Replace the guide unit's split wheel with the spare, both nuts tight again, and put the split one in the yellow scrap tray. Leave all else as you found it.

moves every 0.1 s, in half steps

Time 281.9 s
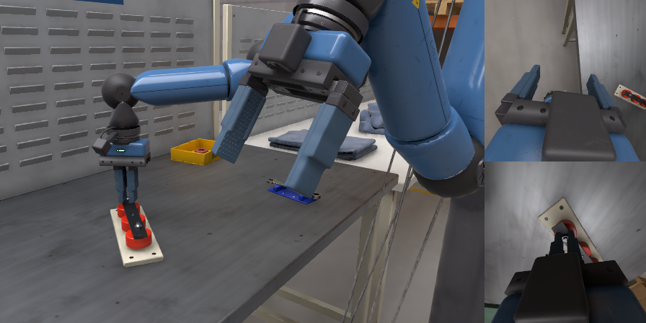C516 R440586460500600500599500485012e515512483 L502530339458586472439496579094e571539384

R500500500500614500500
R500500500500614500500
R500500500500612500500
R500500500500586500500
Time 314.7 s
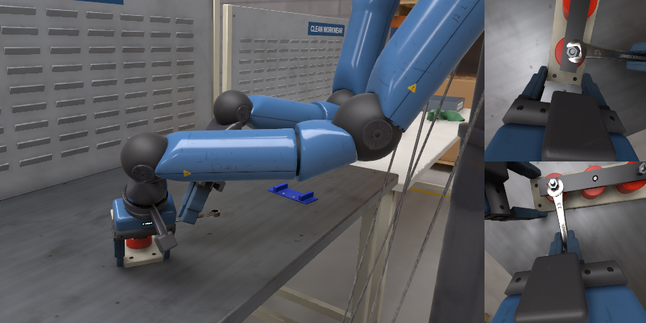C516 R474586437461591484462500592012e562539492 L457596418485591539593500536070e545530396

R508498471498534500500
R506498472498532500500
R503498482498520500500
hold
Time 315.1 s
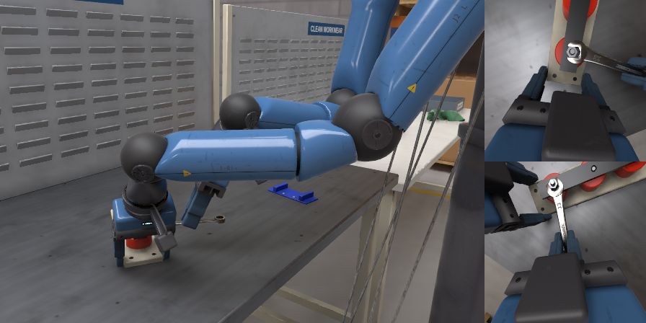C516 R475586433459591492479499598012e561539489 L457596418485591539593500536070e545530396

hold
R496500502498492500500
R496500506498486500500
R498498506500490500500
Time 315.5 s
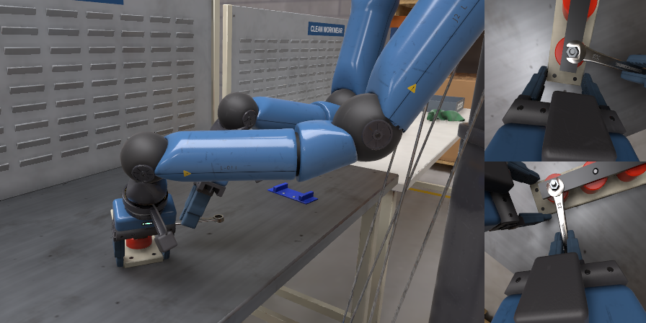C516 R475587434460591489473500596012e561539490 L457596418485591539593500536070e545530396

R504498506
R508498505
R513498507
hold
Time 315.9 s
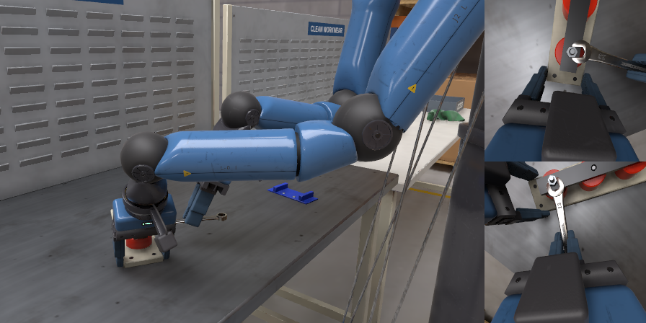C516 R476586435460591489473500596012e562539491 L457596418485591539593500536070e545530396

hold
hold
R510498505
R517498515500494500500
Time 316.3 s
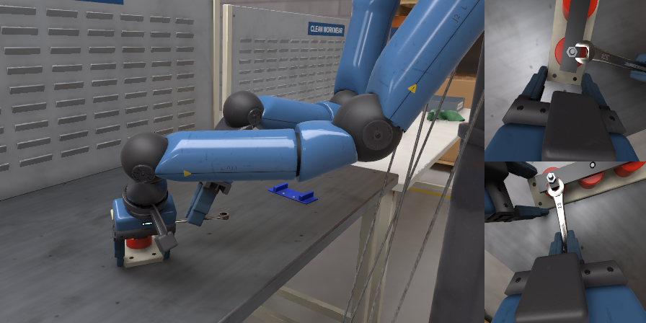C516 R478586436460591489472500596012e563540491 L457596418485591539593500536070e545530396

R506498528500474500500
R488498537498456500500
R477500542498448500500
R469500542500446502500
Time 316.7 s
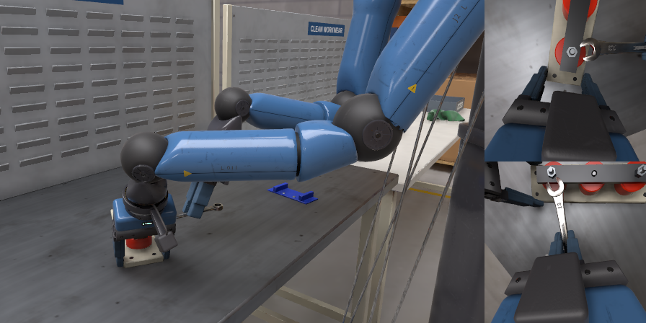C516 R475586444466591475442501581012e565540496 L457596418485591539593500536070e545530396

R465500540500446502500
R460498537500446500500
R458498533502446500500
R456498527502444502500
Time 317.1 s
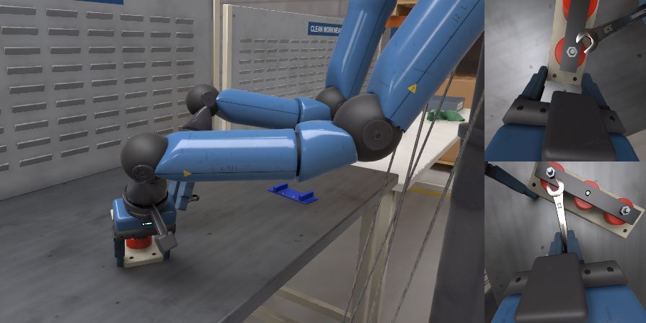C516 R466586451479591464413500550012e556539496 L457596418485591539593500536070e545530396

R453500521500444502500
R455498515500450500500
R472498506500470500500
R492498499500490500500
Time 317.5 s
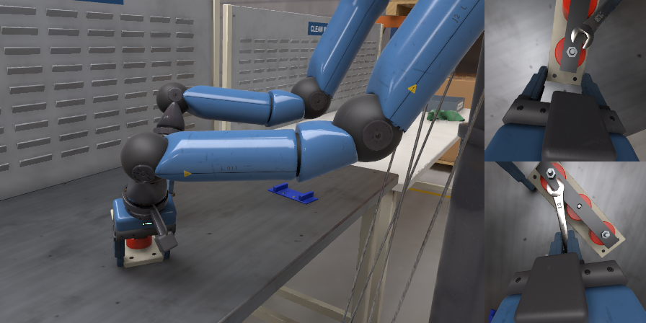C516 R458586454491591459402501522012e542533495 L457596418485591539593500536070e545530396

R502498494
R499498492
R497500492
R497500492
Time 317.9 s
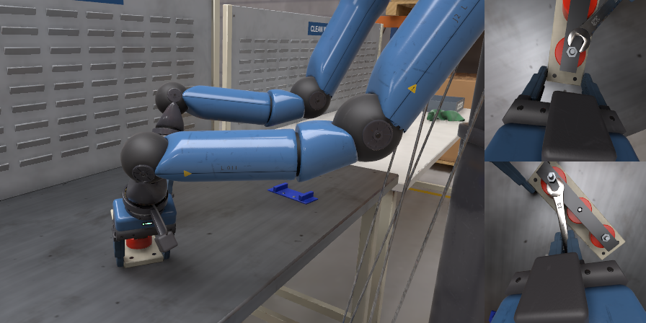C516 R457586452491591459403500523012e541533495 L457596418485591539593500536070e545530396

R499502490500498500500
R499502490
hold
hold
R502498500
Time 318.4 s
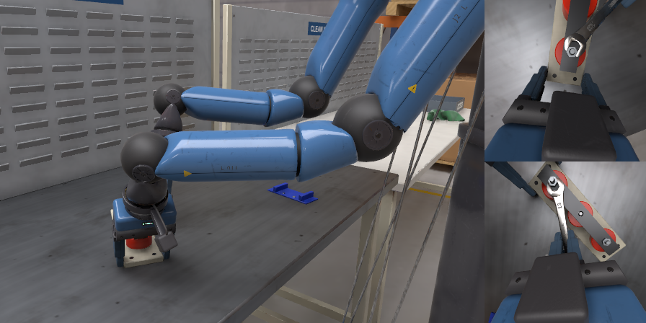C516 R457587450491591459402500522012e540533494 L457596418485591539593500536070e545530396

hold
hold
hold
R504498498498502500500
R508498493498506500500
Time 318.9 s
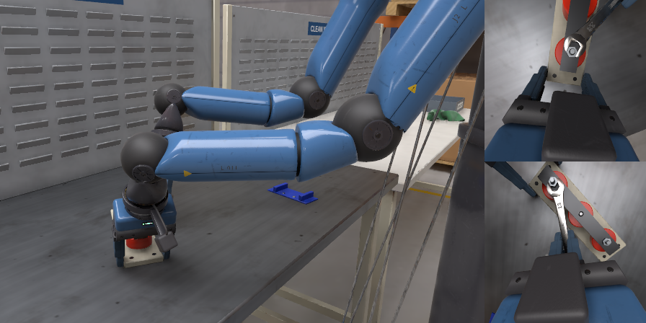C516 R458587450490591459403500523012e541533494 L457596418485591539593500536070e545530396

R509498491500510500500
R512500493500514500500
R518500493500522500500
R525500490500530498500
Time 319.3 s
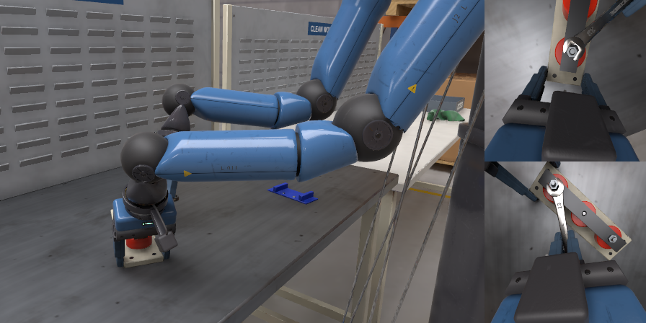C516 R460586449485591461406499534012e546535494 L457596418485591539593500536070e545530396

R529500488500536498500
R529500484498536498500
R529500482498536498500
R527500480498538498500
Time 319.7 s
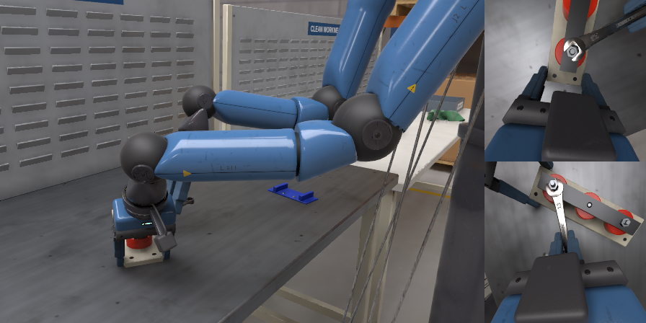C516 R465586446475591466418499558013e555538495 L457596418485591539594500535070e545530396

R525500478498538498500
R524500476498536498500
R522500474498538498500
R520500473498538498500
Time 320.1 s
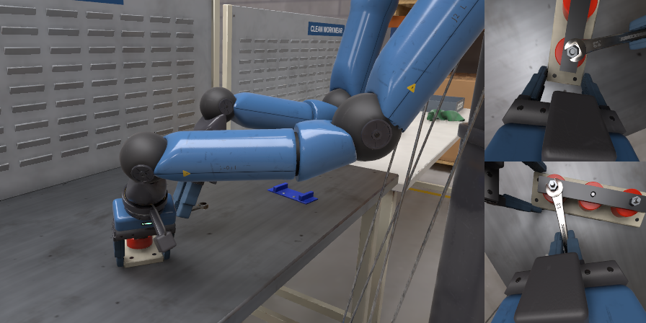C516 R470586442467591474437499578013e560539494 L457596418485591539594500535070e544530396

R520500471498538498500
R518500469496538498500
R516500467496538500500
R510498469498538500500 L502498506502496500490
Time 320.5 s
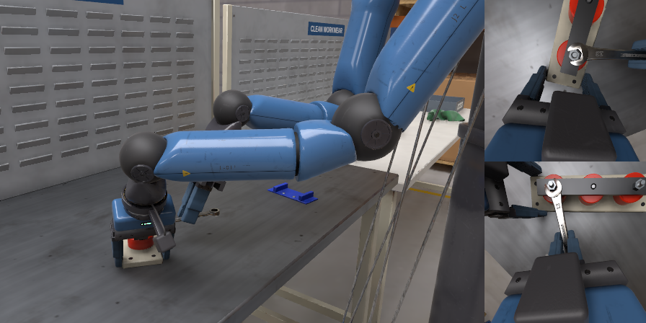C516 R474587437462591484459499591014e562540492 L456596417485591539594501535073e544530396

R503498478498526500500 L504498506502496500490
R497498486 L502498504502496500490
L502500504500496500490
L502500504500496502490
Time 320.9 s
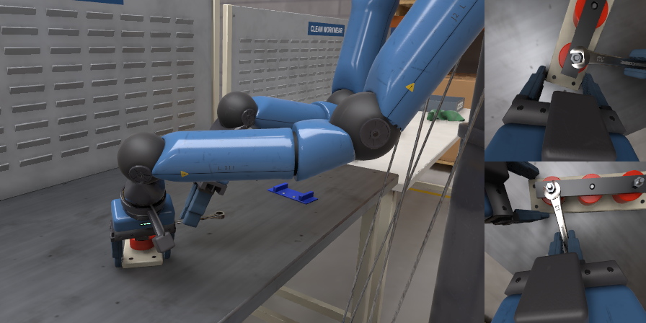C516 R475587435461591488468499595014e562539491 L456596418486591540594499535074e544530396

L502500504500496502500
hold
hold
R494498502496492502500
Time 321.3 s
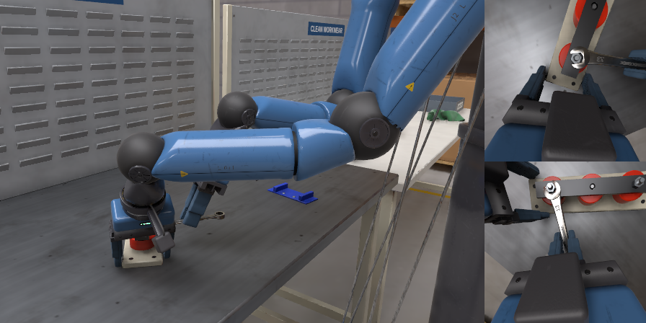C516 R475587435461591487466499594014e562539491 L456596418486590540594499535074e544530396

R493498513496480500500
R487498521498476500500
R486498523500474502500
R486500525500474502500
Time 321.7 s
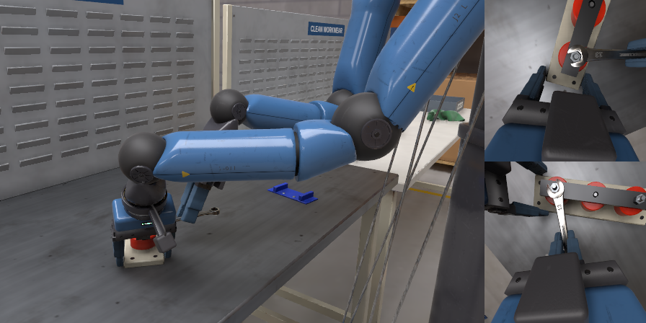C516 R473587438465591477447501585012e562540493 L457595418486590541594499535072e544530396

R486498523500476502500
R491498515500486502500 L498502498498496502490
L496502498498496502490
R504498498502506500500 L496502498498496502490
